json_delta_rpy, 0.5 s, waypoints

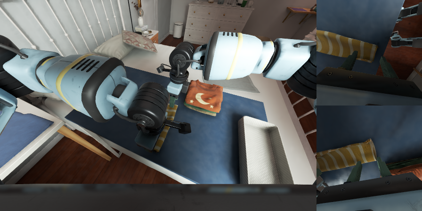R 536 -73 861, -4 2 -100, 90 -42 -4, 45. L 351 14 861, 4 -1 -100, -91 40 -4, 66. Base. Head 0 52. Camera 211 0 1235, 62 0 -78, 0 -100 0

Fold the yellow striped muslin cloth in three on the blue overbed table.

{"right": {"position": {"x": -17.2, "y": -9.2, "z": -12.4}, "rotation": {"roll": 0.1, "pitch": 0.1, "yaw": 0.1}}, "left": {"position": {"x": 9.6, "y": -23.3, "z": -10.6}, "rotation": {"roll": -0.1, "pitch": -0.1, "yaw": 0.0}, "grip": 0.64}, "base": {"forward": 0.2, "left": -0.2, "turn_left": 0.0}}
